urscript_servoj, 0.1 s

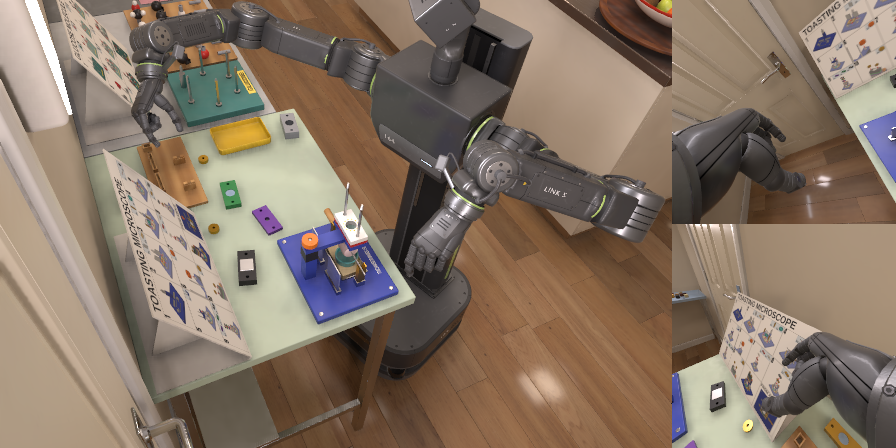R joints 109 64 -93 76 126 -63 13, 583 -312 258, -8 63 -78, 99 15 2, 33, tips 13 8 105, 12 70 106, 5 37 62, -8 33 56, -18 33 50. L joints 142 66 -110 112 95 -81 43, 471 279 292, 0 0 -100, -100 4 0, 33, tips 13 -8 105, 12 -70 105, 5 -37 62, -9 -34 56, -18 -33 50. Torso joints 611. Base. Camera 1012 528 1046, -50 -41 -76, -69 72 6
servoj([1.9102, 1.1241, -1.6215, 1.3200, 2.2063, -1.1051, 0.2241]) # right
rq_move(150) # right
set_thumb([0.013, 0.008, 0.105]) # right
set_index([0.012, 0.070, 0.106]) # right
set_middle([0.005, 0.037, 0.062]) # right
set_ring([-0.008, 0.033, 0.056]) # right
set_little([-0.018, 0.033, 0.050]) # right
servoj([2.4863, 1.1485, -1.9209, 1.9546, 1.6530, -1.4168, 0.7476]) # left
rq_move(151) # left
set_thumb([0.013, -0.008, 0.105]) # left
set_index([0.012, -0.070, 0.105]) # left
set_middle([0.005, -0.037, 0.062]) # left
set_ring([-0.009, -0.034, 0.056]) # left
set_little([-0.018, -0.033, 0.050]) # left
set_torso([0.611])
set_base([0.000, 0.000, 0.0000])

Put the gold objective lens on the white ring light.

servoj([1.8679, 1.1555, -1.6395, 1.3184, 2.1718, -1.0368, 0.2374]) # right
set_index([0.012, 0.071, 0.106]) # right
set_ring([-0.008, 0.034, 0.055]) # right
set_little([-0.018, 0.033, 0.049]) # right
rq_move(152) # left
set_thumb([0.013, -0.008, 0.104]) # left
set_little([-0.017, -0.032, 0.049]) # left
set_base([0.000, 0.000, 0.0001])
